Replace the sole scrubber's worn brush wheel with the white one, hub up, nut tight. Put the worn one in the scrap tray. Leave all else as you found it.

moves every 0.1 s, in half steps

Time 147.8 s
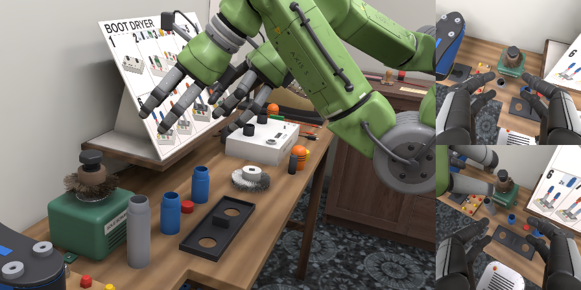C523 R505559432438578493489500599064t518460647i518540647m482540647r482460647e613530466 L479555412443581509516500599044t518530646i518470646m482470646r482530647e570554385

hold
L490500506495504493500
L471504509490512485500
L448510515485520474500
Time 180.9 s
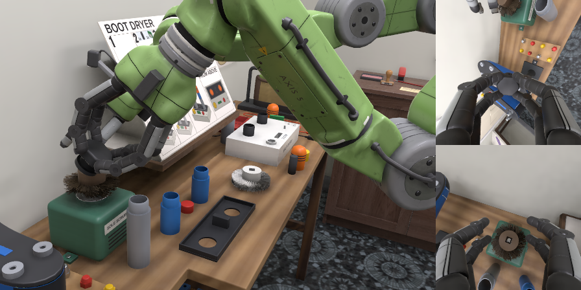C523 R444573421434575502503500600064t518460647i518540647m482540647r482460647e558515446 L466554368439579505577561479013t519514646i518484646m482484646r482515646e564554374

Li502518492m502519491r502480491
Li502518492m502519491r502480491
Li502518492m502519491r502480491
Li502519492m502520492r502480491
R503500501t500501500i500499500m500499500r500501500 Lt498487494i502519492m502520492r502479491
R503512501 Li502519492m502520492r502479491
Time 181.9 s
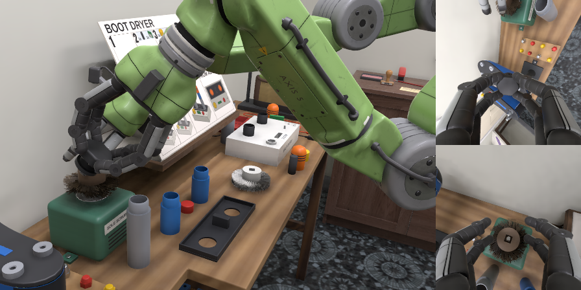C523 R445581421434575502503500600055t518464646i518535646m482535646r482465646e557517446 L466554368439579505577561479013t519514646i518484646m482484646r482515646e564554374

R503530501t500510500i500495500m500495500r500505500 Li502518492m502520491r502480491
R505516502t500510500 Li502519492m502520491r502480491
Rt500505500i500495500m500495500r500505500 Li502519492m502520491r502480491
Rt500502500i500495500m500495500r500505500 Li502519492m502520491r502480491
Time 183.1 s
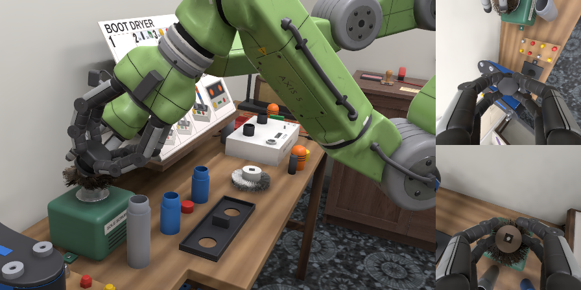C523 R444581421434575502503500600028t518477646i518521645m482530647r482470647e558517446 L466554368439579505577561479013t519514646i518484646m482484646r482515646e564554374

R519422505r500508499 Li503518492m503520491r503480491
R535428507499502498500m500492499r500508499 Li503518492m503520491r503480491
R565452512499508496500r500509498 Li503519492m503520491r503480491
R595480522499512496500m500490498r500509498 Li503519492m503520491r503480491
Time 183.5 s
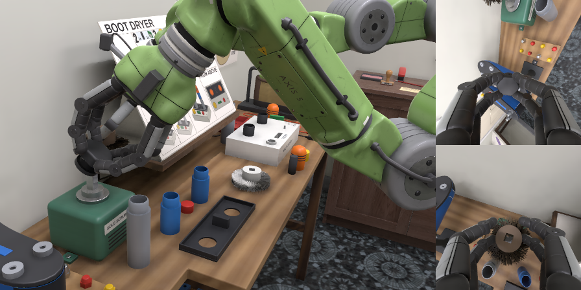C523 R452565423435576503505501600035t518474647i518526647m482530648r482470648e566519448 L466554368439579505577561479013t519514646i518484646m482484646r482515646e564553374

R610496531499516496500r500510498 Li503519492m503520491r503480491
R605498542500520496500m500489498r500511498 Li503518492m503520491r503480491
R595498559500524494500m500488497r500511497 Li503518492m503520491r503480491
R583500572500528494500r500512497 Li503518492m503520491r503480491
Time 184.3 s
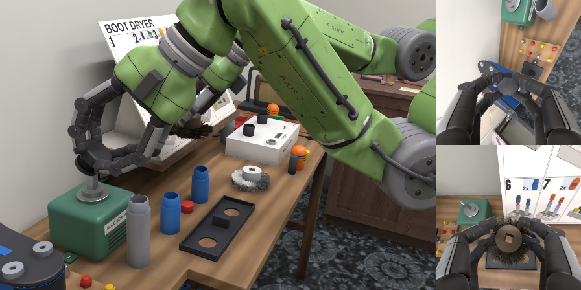C523 R487565450444580522540503592035t518474647i518526647m482530647r482471647e594532460 L466554369439579505577561479013t519514646i518484646m482484646r482515646e564553374

R538500584500534496500m500484496 Li503518492m503520491r503480491
R536500583500534496500r500515496 Li503518492m503520491r503480491
R535498581500536496500m500483495r500516496 Li503518492m503520491r503480491
R534498579501536497500 Li503518492m503520491r503480491
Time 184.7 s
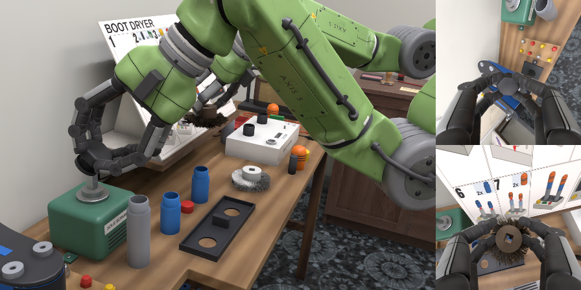C523 R494565465451581533558502581035t518474647i518526647m482530647r482471647e598531464 L466554368439579505577561479013t519514646i518484646m482484646r482515646e564554374

R531498576499534498500m500482495r500517495 Li503518492m503520491r503480491
R533500575499534498500m500481495 Li503518492m503520491r503480491
R532500573501534497500r500518495 Li503518492m503520491r503480491
R532498573501534497500m500480494 Li503518492m503520491r503480491
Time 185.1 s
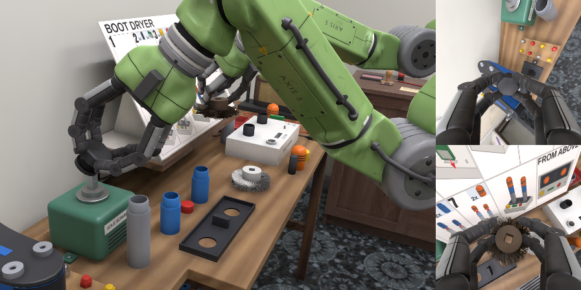C523 R501565483463582544578502562035t518474647i518526647m482529647r482471647e599531467 L466554369439579505577561479013t519514646i518484646m482484646r482515646e564554374

R532498573501534497500r500519495 Li503518492m503520491r503480491
R530498574502534499500m500479494r500519494 Li503518492m503520491r503480491
R530500574502534499500r500520494 Li503518492m503520491r503480491
R532500573502534499500m500478493 Li503518492m503520491r503480491
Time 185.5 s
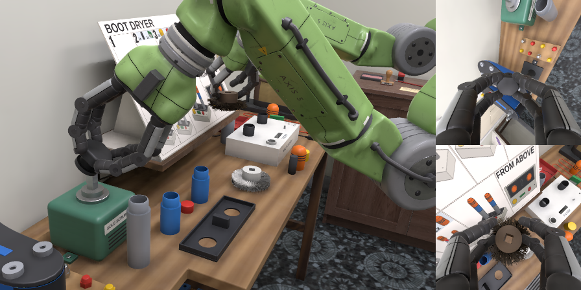C523 R508565499476582552591501541035t518474647i518526647m482529647r482471647e599530469 L466554369439579505577561479013t519514646i518484646m482484646r482515646e564554374

R533498575502534499500r500521494 Li503518492m503520491r503480491
R534498579501532497500m500477493 Li503518492m503520491r503480491
R536498585501532497500r500522493 Li503518493m503520492r503480491
R539498592504532499500m500476493 Li503518493m503520492r503480491
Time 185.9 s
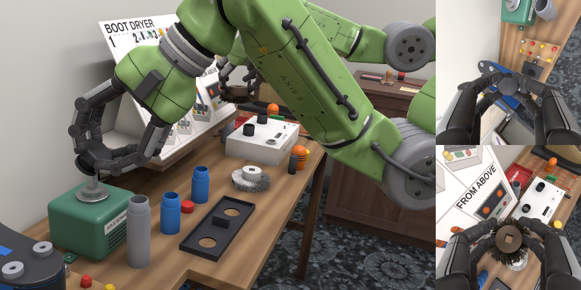C523 R515565516490582556598500518035t518474647i518526647m482529647r482471647e597529473 L466554369439579505577561479013t519514646i518484646m482484646r482515646e564554374

R541500596504530499500m500476492r500523493 Li503518492m503520491r503480491
R543498601504528500500m500475492 Li503519492m503520491r503480491
R545496605504522500500r500524493 Li503519492m503520491r503480491
R544498603504516500500m500474492r500524492 Li503518492m503520492r503480491
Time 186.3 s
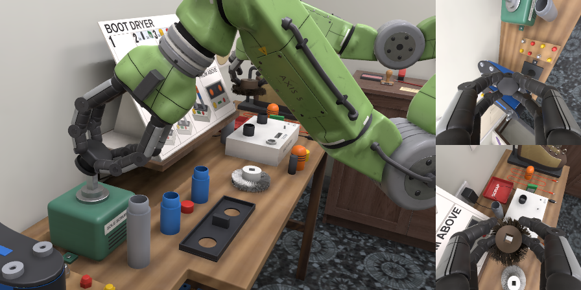C523 R525565538502581559600499498035t518474647i518526647m482529647r482471647e596529479 L466554369439579505577561479013t519514646i518484646m482484646r482515646e564554374

R538498605504508500500m500474491r500525492 Li503518492m503520492r503480491
R532498606506502500500m500473491e498496531 Li503518492m503520492r503480491e498502501
R520498608506494500500r500526492 Li503518492m503520491r503480491
R506498610507486501500m500472491 Li503518492m503520491r503480491
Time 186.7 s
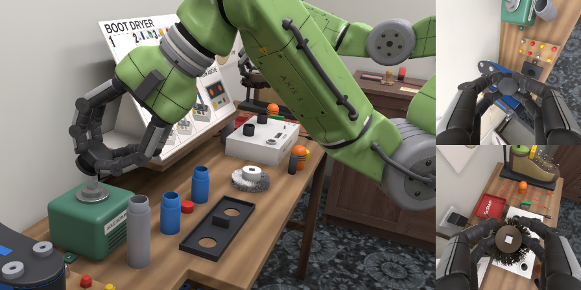C523 R531565561504579561600498495035t518474647i518526647m482529647r482471647e595529486 L466554369439579505577561479013t519514646i518484646m482484646r482515646e564554374

R487498607505476502500r500527491 Li503518492m503520491r503480491
R472498597505470502500m500471490 Li503518492m503519492r503480491
R461496585505468502500r500528491 Li503518492m503520492r503480491
R454496573505468502500 Li503518492m503520492r503480491
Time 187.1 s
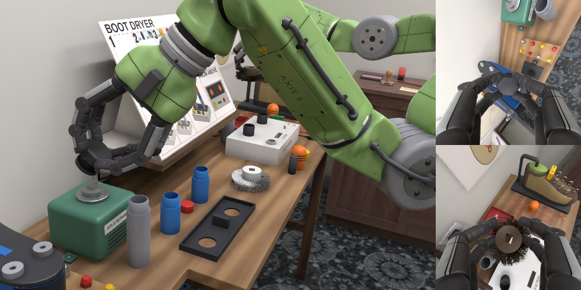C523 R526566582493577563599499513036t518474647i518526647m482529647r482471647e591528496 L466554369439579505577561479013t519514646i518484646m482484646r482515646e564554374

R449502566504466505500m500470489r500529490 Li503518492m503520491r503480491
R447512560504466505500 Li503518492m503520491r503480491
R451534554503472503500m500469489r500530490 Li503518492m503520491r503480491
R458554545501478504500 Li503518492m503520492r503480491
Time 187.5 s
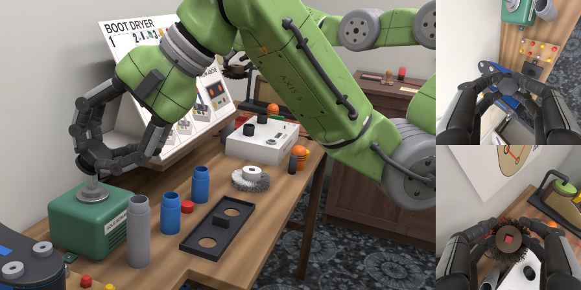C523 R515569596478576561594499534036t518474647i518526647m482529647r482471647e586526505 L466554369439579505577561479013t519514646i518484646m482484646r482515646e564554374

R473568528501486504500r500531489 L502498499i503518492m503520492r503480491
R486574514m500468488 Li503518492m503520492r503480491
R494578500 Li503518492m503520491r503480491
R498578494m500467488r500532489 Li503518492m503520491r503480491
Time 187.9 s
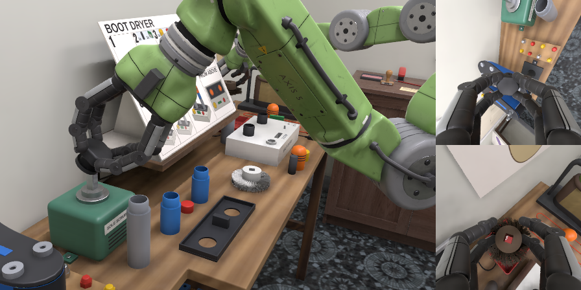C523 R511585601474576560592500539036t518474647i518526647m482529647r482471647e583527510 L466554369439579504577561479013t519514646i518484646m482484646r482515646e564554374

R500576494r500532488 Li503518493m503520492r503480492
R499570496m500467487r500533488 Li503518493m503520492r503480492
R499558496m500466487 Li503518493m503520492r503480492
R498540494r500534487 Li503518492m503520491r503480491
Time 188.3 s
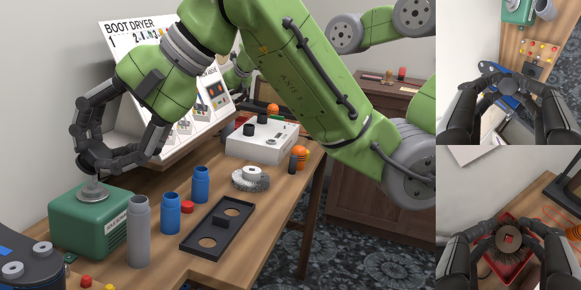C523 R511601601474575560592500540036t518474647i518526647m482528647r482471647e580530512 L466554369439579505577561479014t519514646i518484646m482484646r482515646e564554374

R500518494 Li503518492m503519491r503481491
R500502496m500465486 Li503518493m503519492r503481492
Rr500535487 Li503518493m503519492r503481492
Rr500535486 Li503518493m503519492r503481492
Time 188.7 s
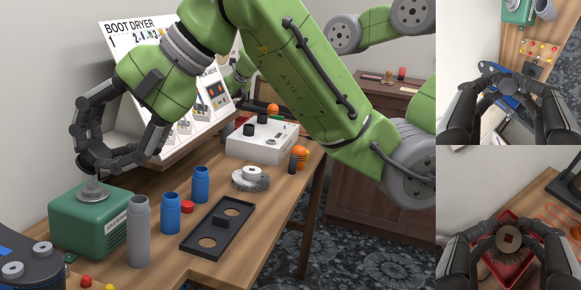C523 R511603601474575560592500540036t518474647i518526647m482528647r482471647e580530512 L466554369439579504577561479014t519514646i518484646m482484646r482515646e564554374

R501498497m500464486r500536486 Li503518492m503519492r503481491
Li503518492m503519492r503481491
R501498497m500464485 Li503518493m503519492r503481492
R499500496m500463485r500537485 Li504518493m503519492r503481492
Li504518493m503519492r503481492
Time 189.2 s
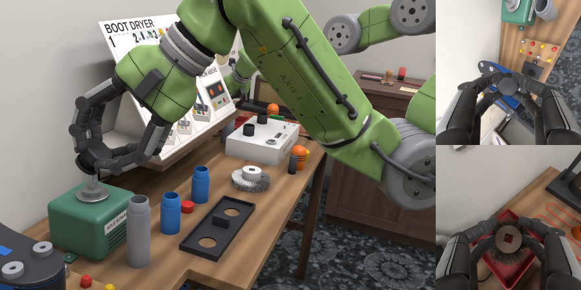C523 R510604601474575560592500540036t518474647i518526647m482528647r482471647e580530512 L466554369439579504577561479014t519514646i518484646m482484646r482515646e564554374

Rr500538485 Li504518493m504519492r504481492
R503496497m500462484 Li504518493m504519492r504481492
Rr500538484 Li504518493m504519492r504481492
Li504518492m504519492r504481492
Li504518492m504519492r504481492
R502500499 Li504518493m504519492r504481492
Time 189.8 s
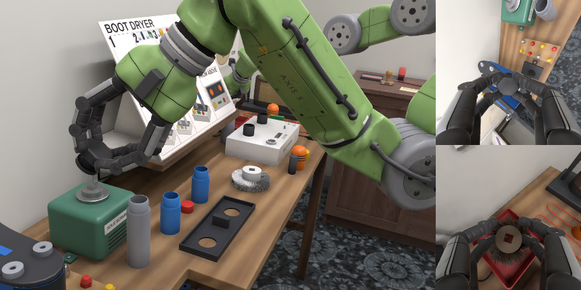C523 R510603600474575560592500540036t518474647i518526647m482528647r482471647e580530512 L466554369439579504577561479014t519514646i518484646m482484646r482515646e564554374

R503510497 Li504518493m504519492r504481492
R502520495 Li504518493m504519492r504481492
R502526495m500462483 Li504518493m504519492r504481492
R502528495 Li504518493m504519492r504481492
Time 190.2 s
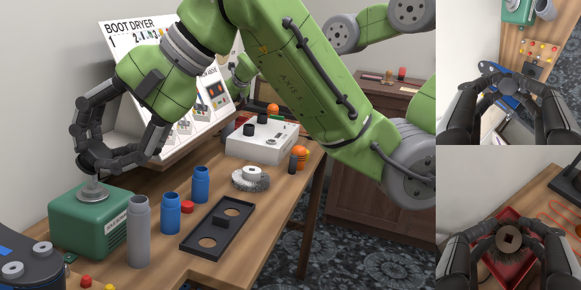C523 R510608600474575560592500540036t518474647i518526647m482528647r482471647e579530513 L466554369439579505577561479014t519514646i518484646m482484646r482515646e564554374

R504526494 Li504518493m504519492r504481492
R504520494t500496500i500505500m500465485r500535485 Li504518492m504519492r504481492
Rt500490500i500510500m500471488r500529488 Li504518492m504519492r504481492
R503500497t500485500i500515500m500478491r500523491 Li504518493m504519492r504481492
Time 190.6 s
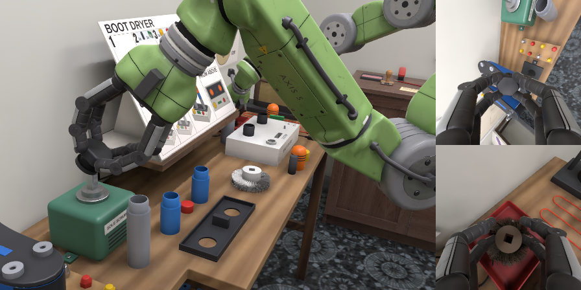C523 R510612599474575560592500540043t518470647i518529647m482529647r482471647e577530514 L466554369439579505577561479014t519514646i518484646m482484646r482515646e564554374

Rt500487500i500514500m500481492r500519492 Li504518493m504519492r504481492
Rm500484493r500516493 Li504518493m504519492r504481492
Rm500486495r500514495 Li504518493m504519492r504481492
Rm500488496r500511496 Li504518493m504519492r504481492
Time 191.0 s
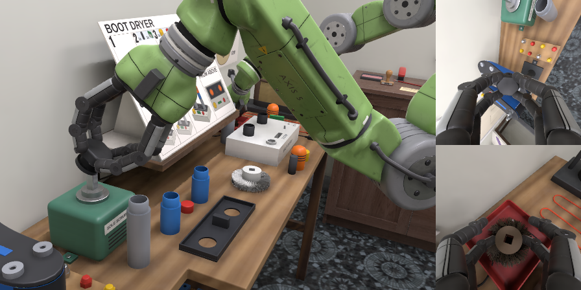C523 R511613599474575560592500540069t518458647i518543647m482530644r482471644e577530514 L466554369439579504577561479014t519514646i518484646m482484646r482515646e564554374

Rm500491497r500509497 Li504518492m504519492r504481492
Rm500493498r500506498 Li504518492m504519492r504481492
Rm500496499r500504499 Li504518492m504519492r504481492
Rm500498500r500502500 Li504518493m504519492r504481492
Rm500500501r500499501 Li504518493m504519492r504481492
Rm500503501r500497501 Li504518493m504519492r504481492
Rm500505501r500495501 Li504518493m504519492r504481492
Rm500507501r500493501 Li504518492m504519492r504481491
Rm500508501r500491501 Li504518492m504519492r504481492
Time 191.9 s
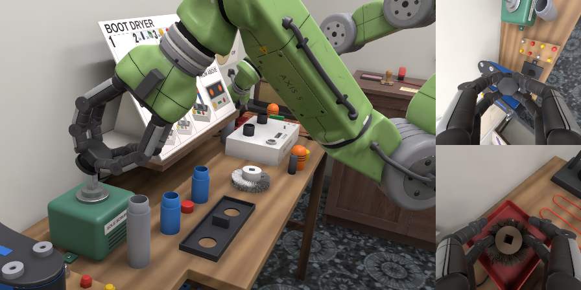C523 R510612599474575560592500540069t518457647i518543647m482534646r482466646e577530514 L466554369439579505577561479014t519514646i518484646m482484646r482515646e564554374

Rm500508501r500491501 Li504518492m504519492r504481492
Rm500508501r500492501 Li504518493m504519492r504481492
Rm500507501r500494501 Li504518493m504519492r504481492
Rm500506501r500495500 Li504518493m504519492r504481492
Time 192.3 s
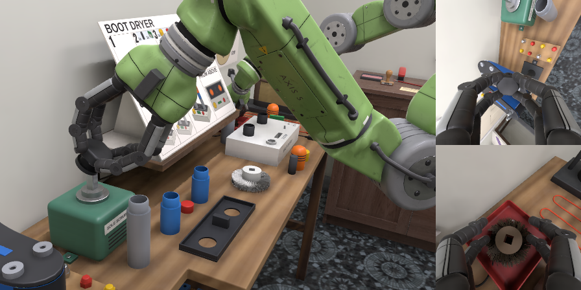C523 R510612599474575560592500540069t518457647i518543647m482542647r482457647e577530514 L466554369439579505577561479014t519514646i518484646m482484646r482515646e564554374

Li504518493m504519492r504481492
Li504518492m504519492r504481492
Rr500501500 Li504518492m504519492r504481492
Rm500502500 Li504518492m504519492r504481492
Rr500502500 Li504518493m504519492r504481492
R502496499m500501499r500502500 Li504518493m504519492r504481492
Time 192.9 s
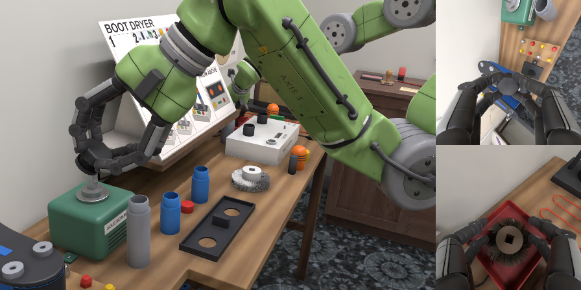C523 R510612599474575560592500540069t518457647i518543647m482545647r482455647e577530514 L466554369439579505577561479014t519514646i518484646m482484646r482515646e564554374

R502482499m500500499r500502500 Li504518493m504519492r504481492
R502464499t500504500i500496500m500497500r500504500 Li504518493m504519492r504481492
R502440499m500495500r500505500 Li504518492m504519492r504481492
R504422499t500503500m500495500 Li504518492m504519492r504481492
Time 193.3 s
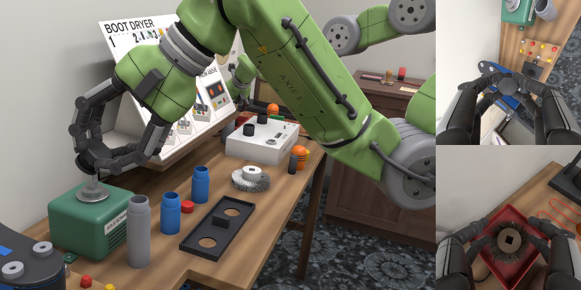C523 R510606599474575560592500540065t518460647i518541647m482543647r482458647e580531511 L466554369439579504577561479014t519514646i518484646m482484646r482515646e564554374

R505410496t500502500i500497500m500497500r500503500 Li504518492m504519492r504481492
R513412490500502500500t500499500i500499500m500498500r500501500 Li504518493m504519492r504481492
R533424476500510500500t500500499 Li504518493m504519492r504481492
R555444460500520500500t500499500 Li504518493m504519492r504481492
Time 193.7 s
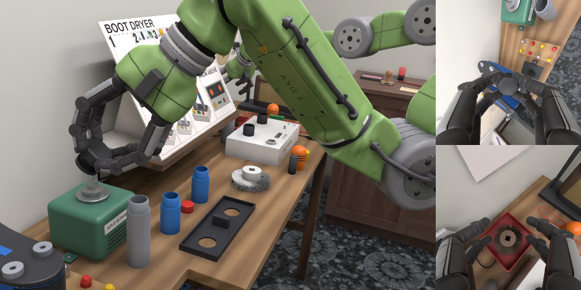C523 R513590597474575561592501539062t518461647i518539647m482540647r482461647e586531506 L466554369439579504577561479014t519514646i518484646m482484646r482515646e564554374

R566470450500526500500m500499500 Li504518493m504519492r504481492
R569490446499530498500t500500501 Li504518492m504519492r504481492
R566498443499532498500 Li504518492m504519492r504481492
R561500437499532498500t500501500 Li504518492m504519492r504481492
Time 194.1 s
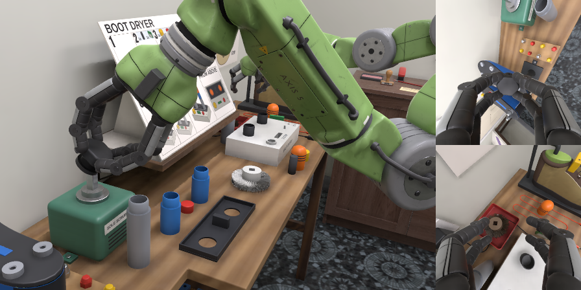C523 R528584585487575564598501518062t518461647i518539647m482539647r482461647e595536495 L466554369439579504577561479014t519514646i518484646m482484646r482515646e564554374

R552502425499532498500 Li504518493m504519492r504481492
R540500413499532498500 Li504518493m504519492r504481492
R526500399499528498500 Li504518493m504519492r504481492
R513500393499524498500 Li504518492m504519492r504481492
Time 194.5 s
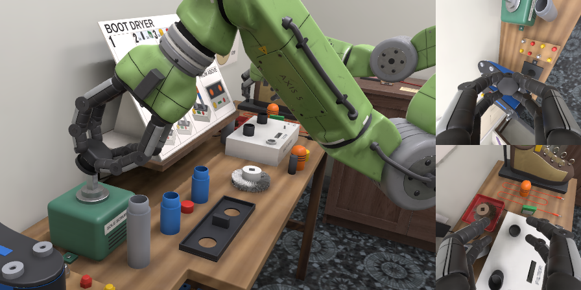C523 R537584567501576565600501497061t518461647i518539647m482539647r482461647e601539484 L466554369439579504577561479014t519514646i518484646m482484646r482515646e564554374

R501500390499516498500 Li504518492m504519492r504481492
R492500389 Li504518492m504519492r504481492
R486500391500498500500 Li504518493m504519492r504481492
R484502392498490501500 Li504518493m504519492r504481492
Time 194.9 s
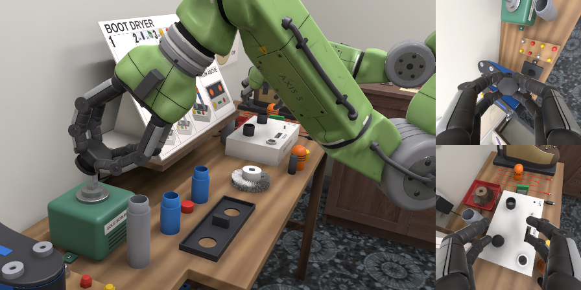C523 R535584543505576565600501492061t518461647i518539647m482539647r482461647e605539477 L466554369439579504577561479014t519514646i518484646m482484646r482515646e563554374

R484502392497482499500e522494474 Li504518493m504519492r504481492e500502500
R483500393497476499500 Li504518492m504519492r504481492
R484500396497472499500 Li504518492m504519492r504481492
R486500400497470499500 Li504518492m504519492r504481492
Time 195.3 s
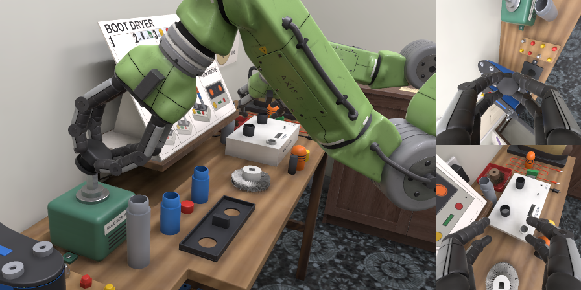C523 R531584521495576564600500508061t518461647i518539647m482539647r482461647e611538472 L466554369439579504577561479014t519514646i518484646m482484646r482515646e563554374

R485500405498470501500 Li504518493m504519492r504481492
R487506408498470501500 Li504518493m504519492r504481492
R487522410497472499500 Li504518493m504519492r504481492
R487540421497478499500 Li504518492m504519492r504481492
